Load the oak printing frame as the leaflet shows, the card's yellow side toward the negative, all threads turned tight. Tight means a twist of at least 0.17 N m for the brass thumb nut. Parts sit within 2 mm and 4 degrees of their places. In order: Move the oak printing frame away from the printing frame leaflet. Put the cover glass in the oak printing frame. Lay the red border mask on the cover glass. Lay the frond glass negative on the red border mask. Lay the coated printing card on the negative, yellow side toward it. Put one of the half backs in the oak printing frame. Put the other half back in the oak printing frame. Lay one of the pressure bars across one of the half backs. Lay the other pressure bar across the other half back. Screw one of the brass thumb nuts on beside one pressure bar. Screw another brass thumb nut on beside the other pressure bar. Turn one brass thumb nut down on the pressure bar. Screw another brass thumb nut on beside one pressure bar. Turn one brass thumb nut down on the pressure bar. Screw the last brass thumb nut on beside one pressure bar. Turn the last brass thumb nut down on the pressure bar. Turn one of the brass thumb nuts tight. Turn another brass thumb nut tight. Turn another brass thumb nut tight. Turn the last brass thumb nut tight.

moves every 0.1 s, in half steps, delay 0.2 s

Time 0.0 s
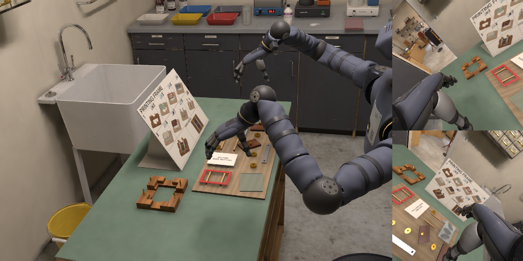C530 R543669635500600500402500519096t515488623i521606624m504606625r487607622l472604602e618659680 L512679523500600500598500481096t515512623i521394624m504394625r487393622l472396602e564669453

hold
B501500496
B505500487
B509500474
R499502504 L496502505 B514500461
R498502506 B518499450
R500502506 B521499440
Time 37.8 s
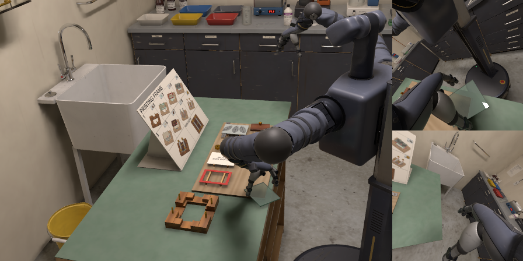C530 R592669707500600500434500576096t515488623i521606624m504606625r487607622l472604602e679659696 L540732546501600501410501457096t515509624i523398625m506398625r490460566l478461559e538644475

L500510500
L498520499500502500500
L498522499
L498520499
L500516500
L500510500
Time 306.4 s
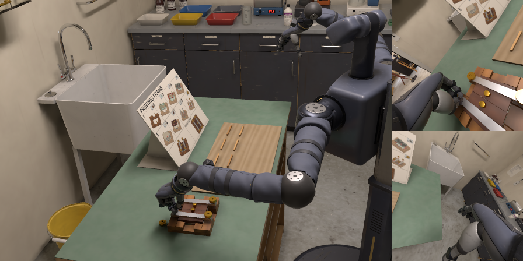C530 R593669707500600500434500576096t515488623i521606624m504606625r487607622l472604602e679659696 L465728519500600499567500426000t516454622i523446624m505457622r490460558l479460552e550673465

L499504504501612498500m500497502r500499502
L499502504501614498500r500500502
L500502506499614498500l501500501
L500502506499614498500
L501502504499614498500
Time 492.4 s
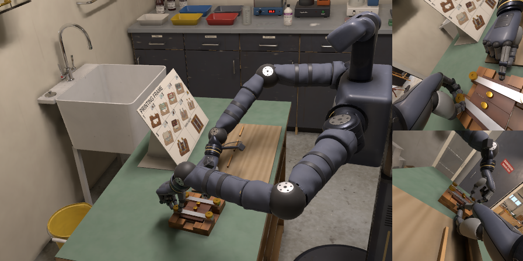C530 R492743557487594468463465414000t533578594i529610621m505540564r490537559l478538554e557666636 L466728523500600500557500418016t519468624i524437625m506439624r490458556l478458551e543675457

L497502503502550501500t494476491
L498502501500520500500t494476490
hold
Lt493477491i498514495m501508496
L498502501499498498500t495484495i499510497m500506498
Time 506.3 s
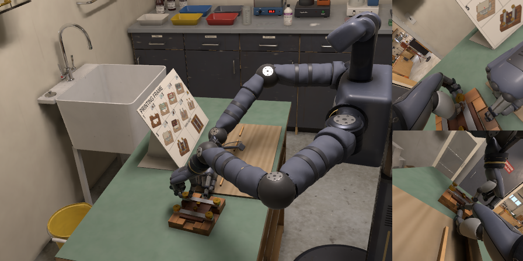C530 R492743557487594468463465414000t533578594i529610621m505540564r490537559l478538554e557666636 L473728539500600499589500454016t517468624i524436625m505438625r490459557l479459551e538670461

Ri496472505 L498502501502574499500t498476491
L498504501500576500500
L498502501500580500500m500511496e472532532
L498502501501580498500e468544541
L498504501502554499500
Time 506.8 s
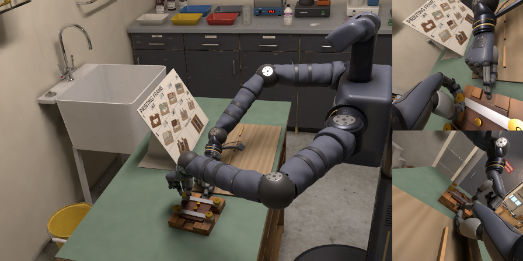C530 R492743557487594468463465414000t533578594i529609622m505540564r490537559l478538554e557666636 L473728539500600500539500408016t517468624i523437625m506439624r490457556l478458551e537671463

L498504501500522500500t497477491m500510495
L500502500t495478491i499513495m500508496
Ri496473505
R501530502 L496502501500500500500t495479492i498512496
hold
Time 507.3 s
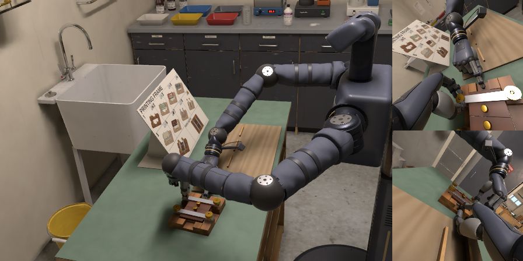C530 R492743557487594468463465414000t533578594i529609622m505540564r490537559l478538554e557666636 L473728540500600500501500400016t518469624i524437625m506439625r490457556l478458551e532676469

L496502499m500508497
Lt495479492
Lt496481494i499511497m500507497
L496502501500492500500t497491498i500505499m500503499
Ri497474504 L498504499499480498500t500501500i499500500m500500499
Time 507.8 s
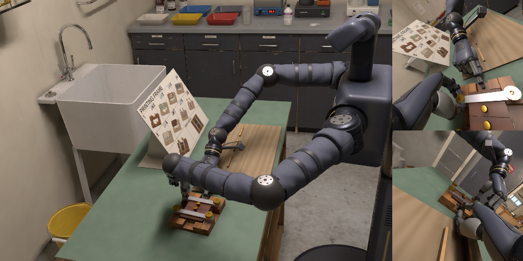C530 R492743557487594468463465414000t533578594i529609622m505540564r490537559l478538554e557666636 L473728540499600501501501400016t517469624i523437625m506439625r490457556l478458551e532676468

L498504499499458498500t500501500i499498500m500498500
L498502499500434500500t500502500i500497500m500497500
L498502499500422500500t500503500i500496500m500497500
Ri496473505 L498502499500422500500
L496504501500426500500i500499500m500499500
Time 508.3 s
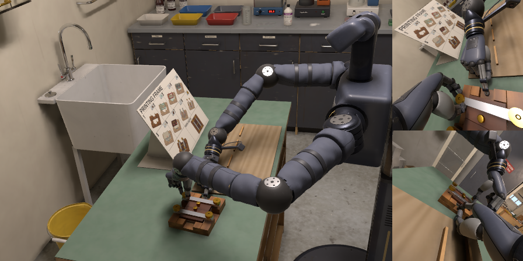C530 R492743557487594468463466414000t533578594i529609621m505540564r490537559l478538554e557666636 L473728540500600500539500408022t517472624i524435626m506435625r490457556l478458551e536675464

L496504501502450501500
L494502500502478501500m500499500
Lt499500500m500499500r500501502l500501501
Li500499500m500498500r500502506l500502505
Ri497473506 Lr500501504l500501504
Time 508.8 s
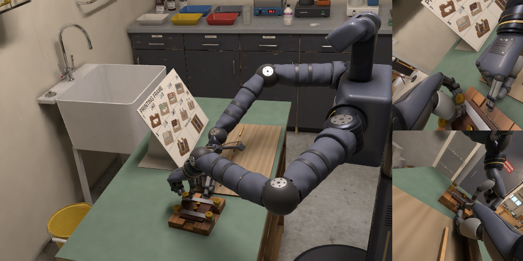C530 R492743557487594468463466414000t533578594i528609621m505540564r490537559l478538554e557666636 L473728540499600500575501434026t517474624i524433626m506433625r490457556l478459551e539673460

Lt499501500r500503504l501501506
Ri497473506 Lr500502504
Ri496474506 Ll501501504
Lt499498500i500503500m500502500r500499503
Lt500495500i500506500m500504500r500499502l500500501
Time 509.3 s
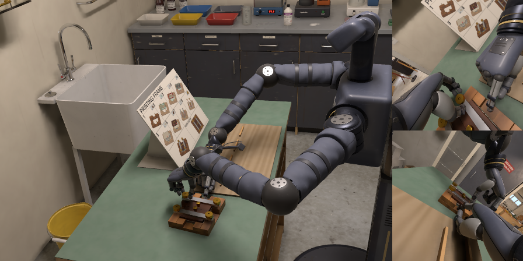C530 R492743557487594468463466414000t533578594i529610622m505540564r490537559l478538554e557666636 L473728540500600500575501433028t515475624i524432626m506432625r490461563l479461558e539673460

hold
Ri497474505 Lt500496500i500506500m500504500
Ri497475505 Lt500501500i500501499m500504500
Li500500499m500504500
Ri497474505 Lt501489497i499508498m500504498r500500499l500500499
Lt502475492i498515496m500510495r500500497l501500497
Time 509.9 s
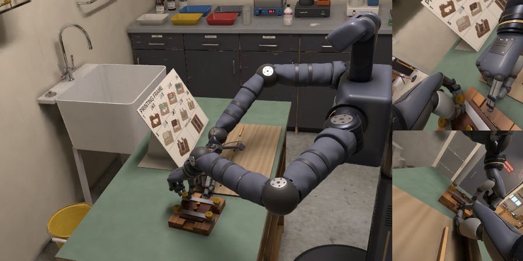C530 R492743557487594468463466414000t533578594i529610622m505540564r490537559l478538554e557666636 L473728540500600500575501433020t515472625i524437626m506436625r490460566l479461560e539673460

L496504499500502500500t503473490i498515495m500511494
Ri496475505 L496506499499526498500i497514495m500511495r500500497l501499497
L496506499499556498500i497514495r500500497l501500497
L496504499500574500500t502473490i497516494m499512495r500500497l500500498
L498504499500582500500t501471488i497518493m499513494r500500497l500500498
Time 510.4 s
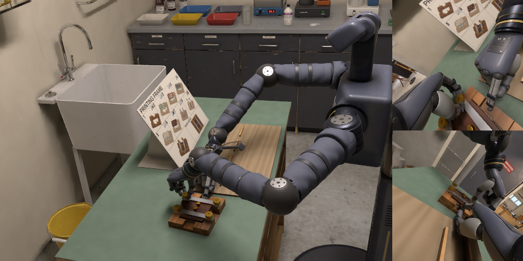C530 R492743557487594468463465414000t533578594i529609622m505540564r490537559l478538554e557666636 L473728540500600500569500428016t516469624i524439625m506438624r490460563l479461557e539674460

L498504499500588500500t499469486i496520492m500513494r500499497l500500498
L498504501502574501500t496470487l500499498
L499504502501540498500t494473488m501511495r500499498l500499498
Lt492474489i497519493m500509496
Ri497475504 Lt491475490i497518493r499499499l500499499
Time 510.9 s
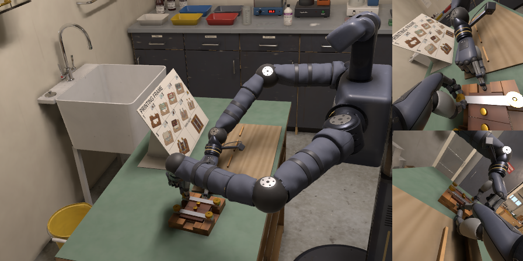C530 R492743557487594468464465414000t533578594i529610622m505540564r490537559l478538554e557666636 L473728540499600501506501400013t523467624i524438626m505440624r491459558l479460553e533677467

L500504500500502500500t490476491i497517494m501508497
Ri497476504 Lt490478491i496516494r499499499l500499499
Ri496475505 Lt490479492i496515495m502507497r500499499
Ri496476505 L496502499500500500500t490479492r500499499
hold
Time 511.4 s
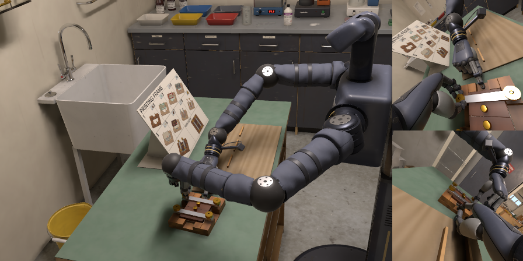C530 R492743557487594468463466414000t533578594i529609621m505540564r490537559l478538554e557666636 L473728540500600501500501400014t521468624i525439626m505440625r490458556l478459551e532677469

Li498513495m500511495
Ri497475506
L492504500500496500500t495486495i499508497m500508497
Ri497474506 L492504500498486499500t499497499i499502499m500502499
R501532502 L492504498498470501500t500501500i500498500m500499500
Ri498474506 L492504498498444501500t500502500i500497500m500497500
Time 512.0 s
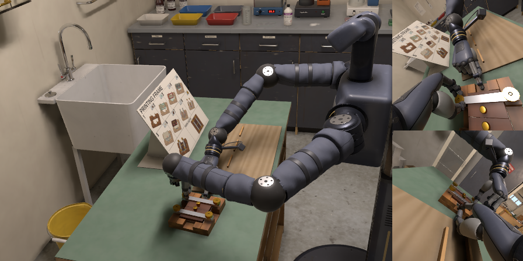C530 R492743557487594468463466413000t533578594i528610621m505540564r490537559l478538554e557666636 L474728540500600501501501400015t518469624i524440625m507437625r490457556l478458551e533677468

L494502498500424500500t499503500i499497500m500496500
L494502498502418501500t499504500i499494500m500495500r500500501l500500501
L496504499502420501500t499503500i500494500m500497500r500500503l500501504
L496504501500436500500t498502500m500499500r500503505l500501503
L496504501500468500500i500499500m500501500r500502506l501502505
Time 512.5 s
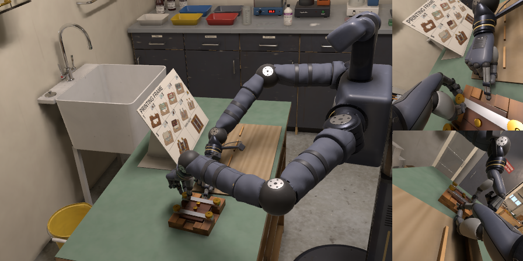C530 R492743558487594468463465414000t533578594i529611621m505540564r490537559l478538554e557666636 L473728540500600500552500415025t517473624i523434626m507432625r490457556l478458551e538675461

Ri496473505 Li500501500r500501503l500500503
Lr500500502l500500503
Lr500500502
Ri497473505
Lr500500502l501500501
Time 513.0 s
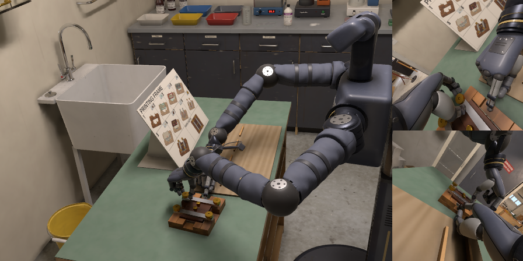C530 R492743557487594468463465414000t533578594i529610621m505540564r490537559l478538554e557666636 L473728540499600500574500433029t516475624i523431626m507432625r490460562l478460557e540674460

Lr500500502
Lr500500502
Lt499495500i500506500m500505500l500501501
hold
Ri497473506 Li500506500m500505500
Lt500496500i500501500m500501500
Lt501495499i500504499m499503499
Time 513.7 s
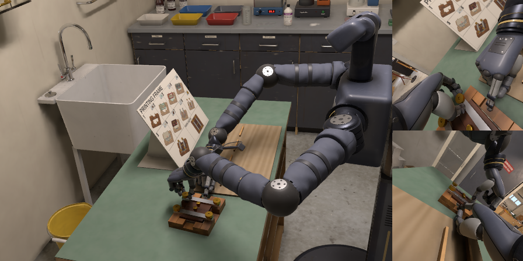C530 R492743557487594468463465414000t533578594i529610621m505540564r490537559l478538554e557666636 L473728540499600500574500433021t515471624i524435626m507435626r490460566l478461559e540674460

Lt502480493i499511496m499510495r500500498l501500498
Lt504468486i497518493m499516492r500500497
Lt504466484i497519492m499517492r500500497l501500497
Ri496472505 L496504501501514498500t504466484i497520492m499517492r500500497
L496504501501544498500r500500497l501500498
L494502500500566500500i496519493m501516493r500500497l500500498
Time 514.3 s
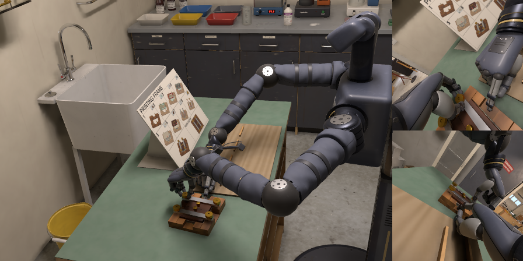C530 R492743557487594468463465414000t533578594i529610621m505540564r490537559l478538554e557666636 L473728540500600500573500432015t515468624i525438625m505438624r490460563l479461557e540674460

L494502500500578500500t502469486i495516494r500500497l500500498e479506521
L495502503500586500500t498472488i495516494m501514494l500500498
L498504501500584500500t495474489i496516494m500513495r500499497l500499498
L496504499500554500500t492475490i497514495m499511496
L496502499500522500500t489477491i497513495m500510496l500499499
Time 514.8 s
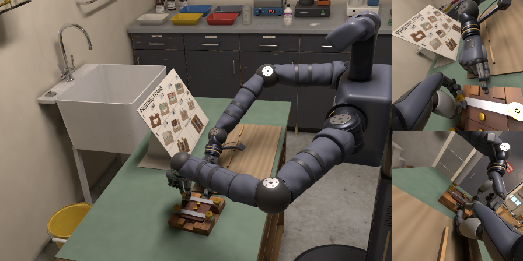C530 R492743557487594468463465414000t533578594i529610621m505540564r490537559l478538554e557666636 L473728540500600500517500401014t524467624i524439625m506439624r490460559l479461553e535676465

L492502498500504500500t489479492i498508497r500499499l500499499
Lt488481492l500499499
L494504500500500500500t488481492i499507497m500510495r499499499l500499499
Lr499499499
Ri497473506 Li499506498r500498499
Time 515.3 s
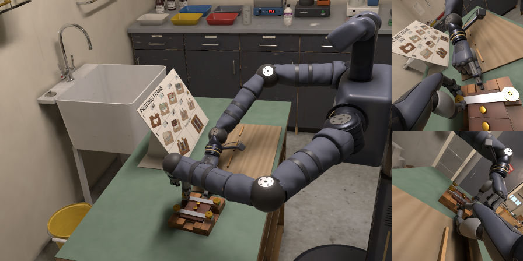C530 R492743557487594468463465414000t533578594i528610621m505540564r490537559l478538554e557666636 L474728540500600500500500400014t520468624i524441625m506438625r490459557l478459551e532678469

L492504500
Lt492484494i499505499m500510496r500499500
L490504499500490500500t496493498i499502499m500504498r500501500
L488502499500476500500t500501500i500499500m500499500
Ri498473505 L488502499498452501500t500501500i500498500m500498500
L490502499498428501500t500502500i500497500m500497500
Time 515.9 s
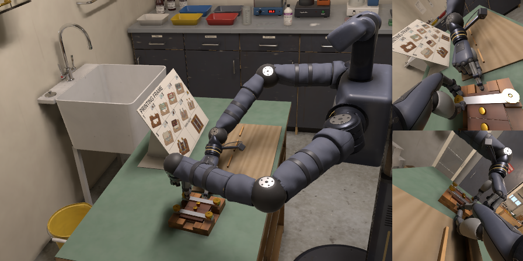C530 R492743557487594468463465414000t533578594i528610621m505540564r490537559l478538554e557666636 L474728540501600501505501400015t519469624i524441625m506436625r490458556l478458551e533678468

L492502498500418500500t499503500i500497500m500497500
Ri497473505 L494504498502420501500i500498499m500497500
L496504501502428501500m500499500
L496504501502454501500
L494502500500482500500
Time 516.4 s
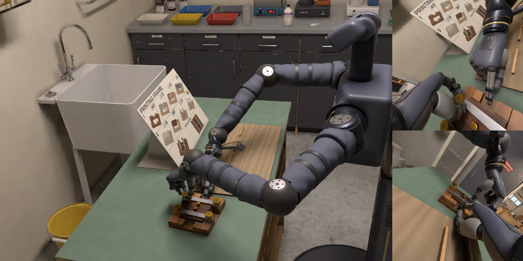C530 R492743557487594468463465414000t533578594i529610621m505540564r490537559l478538554e557666636 L473728540500600500565500424024t519473624i524436624m506432625r490458556l478458551e539675461

Lt498501500i500498501r500500503l500501501
L496504501i500497501r500501504l501503503
Lt498501500r500503504l500501504
Ri496473505 Lt498501500i499498500r500501505l500501503
Lr500500504l501500505
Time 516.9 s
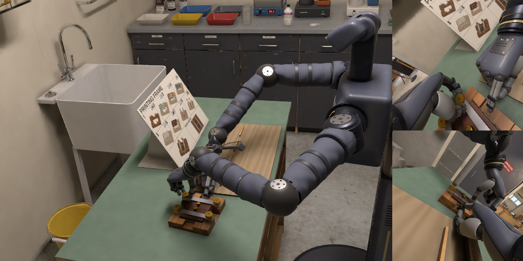C530 R492743557487594468463465414000t533578594i529610621m505540564r490537559l478538554e557666636 L473728540500600500575500434026t517474624i524434625m506432625r490459559l478460553e539675460

Lr500499503
Lt499497500i500503500m500504500r500500503l501500504
Lt499496500i500508500m500505500l500500502
Ri497473506 Li500503500m500505500
Lt500496500i500504500m500505500
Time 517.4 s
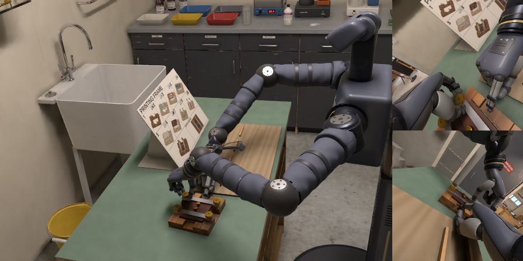C530 R492743557487594468463465414000t533578594i528610621m505540564r490537559l478538554e557666636 L473728540500600500575500433024t515473624i523434625m506434625r490460565l479461559e539675460

Lt501493498i500502499m500503498l500500499
Lt502480493i499509497m500509495r500500498l500500497
L496504499500506500500t503474490i498511496m500511494r500500497
L496504499500532500500t502476491l501500497
Ri497472505 L496504499501560498500t502476491i498512496m499512495r500500497
L496504499501576498500i498513496r500500497l501499498
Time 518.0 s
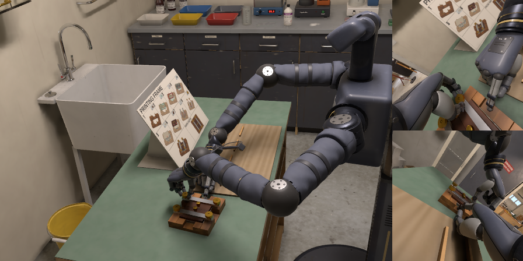C530 R492743557487594468463465414000t533578594i529610621m505540564r490537559l478538554e557666636 L473728540499600500571500430016t516469623i524438625m506438625r490460563l479461557e539675460

L496504499500584500500t499473490i498516495m500513495l500500498
L496502499500588500500t497472488i497516494m500514494r500500497l500500498
L496502501500568500500t495470486i497518493m500515493l500500498
L496502501500532500500t492470486m500516493r500499497l500499498
Lt489471487m500514494l500499498
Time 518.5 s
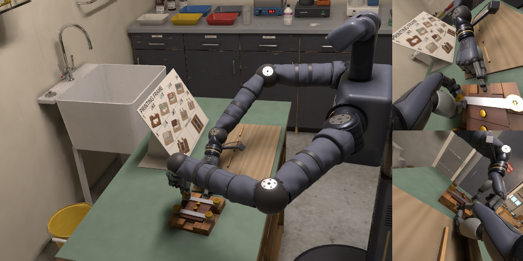C530 R492743557487594468463465414000t533578594i529610621m505540564r490537559l478538554e557666636 L473728540500600500508500400013t525466623i523438625m505439624r491460559l479460554e534678466

R503530503i496473505 Lt488472487i497515494m500514493
R501530502 Lt488475489i498510496m500514493r499499499l500499499
L490504497t488478490i499509496m501513493
Lt487480491i499508497m501513494r499499499
Lt486481491i499507497m500512494r500498499
Lt486481492
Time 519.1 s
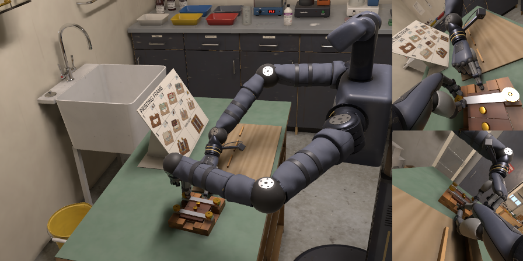C530 R492743557487594468463466414000t533578594i528610621m505540564r490537559l478538554e557666636 L474728540500600500500500400011t522466623i524442624m506438625r490458556l478459551e532679469

Lt486480491
Lt487477489i498508497m500515493
Lt487475489m500516493
Lt489473488i498509497
Lt490472487i499510496m500517492
Ri498474505 Lt490472487
hold
L494504500500500500500t489473487i498508497
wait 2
Li499505498m500518491
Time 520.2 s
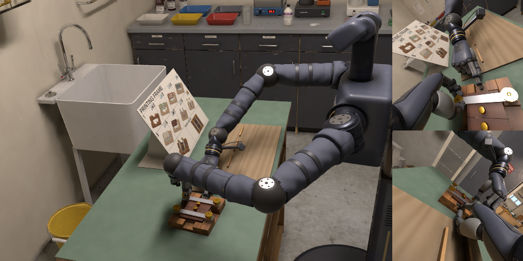C530 R492743557487594468463466414000t533578594i529610621m505540564r490537559l478538554e557666636 L474728540500600500500500400012t517467623i524443623m505437625r490457556l478458551e533679468

hold
Lt495485495i499503499m501511496
Lt499499500i499500500m501501500
Lt500502500i500499500m500499500
Lt499502500i500497500m500497500
Lt499503500i500497500m500496500
Lt498506500i500493501m500494500r500501502l500501501
Lt498507500i500490501m501497500r500502504l500501503
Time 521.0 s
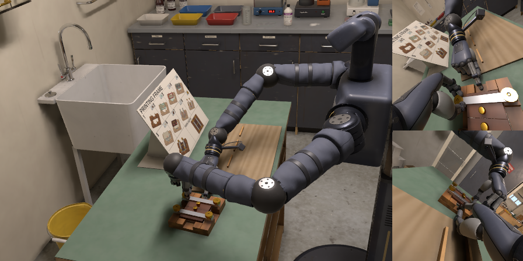C530 R492743557487594468463466414000t533578594i529610621m505540564r490537559l478538554e557666636 L474728540500600501500501400017t518470624i524442623m505434625r490457556l478458551e533679468

Lt498505500i500491501r500503505l500501503
Lt499502501i500495501r500501506l501501506
Ri497475506
Lr500500504l501501504
Ll500500502
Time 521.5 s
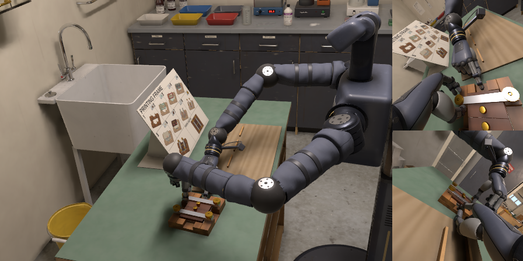C530 R492743557487594468463466414000t533578594i529610621m505540564r490537559l478538554e557666636 L474728540500600500500500400033t515477624i524430625m506430625r490460561l478460555e533679468

Ll500500501
L496504499r500500501
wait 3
Ri496475505
hold
Ri496474505
hold
hold
R502510501 L492500500t500504500i500496500m500496500
R502488501e501464488 L490494499
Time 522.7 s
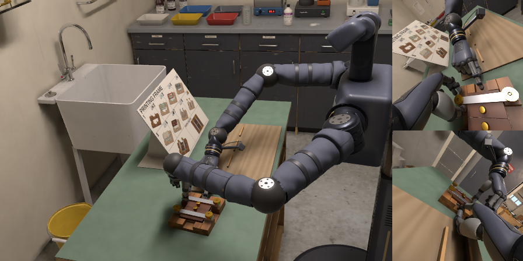C530 R492743557487594468463466414000t533578594i529610621m505540564r490537559l478538554e557666636 L474728540500600500500500400033t515477625i524430625m506430625r490460566l479461559e533679468

R502462501 L494474498
R507442504i499484502 L500454500500498500500
R527426508i501504499 L510438501499484502500
R547424517i503519497 L521434498500468500500
R560428523i503521496 L533444495500452500500
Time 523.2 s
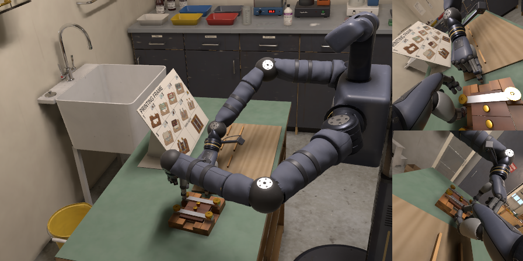C530 R493735558488595472463470412000t533578595i526587626m505540564r490537559l478538554e558657636 L472723540500600501501501400040t515481625i524426625m506426626r490460566l479461559e532677468

R560436523i501512497 L539458494500440500500
R545456519i500506498 L540466492500436500500
R528474512 L540466492501436498500
R513488506 L539466494501436498500
L537468496500438500500
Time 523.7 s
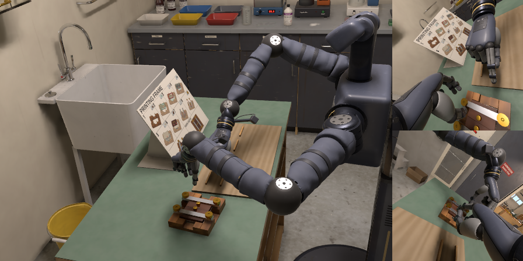C530 R506718563488596473463470412000t533578594i528608622m505540564r490537559l478538554e565637646 L481709538499600500545500411040t515481625i524426625m506426626r490460566l479461559e542671457

L530476496500450500500
L521484498501466498500
L511492499501482498500
L502498501
hold
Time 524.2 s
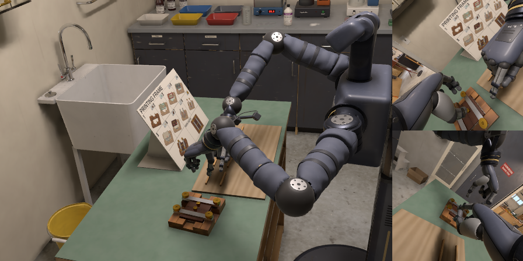C530 R508716563488596473463471412000t533578594i528610622m505540564r490537559l478538554e566636647 L489702537500600500582500442040t515481625i524426625m506426626r490460566l479461559e548669453

hold
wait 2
L502498501
L504498501
L504498501
hold
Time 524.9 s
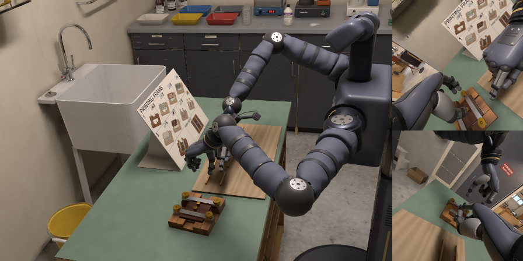C530 R508716563488596473463471412000t533578594i528610622m505540564r490537559l478538554e566636647 L490701537500600500583500444040t515481625i524426625m506426626r490460566l479461559e547669453

hold
hold
hold
hold
hold
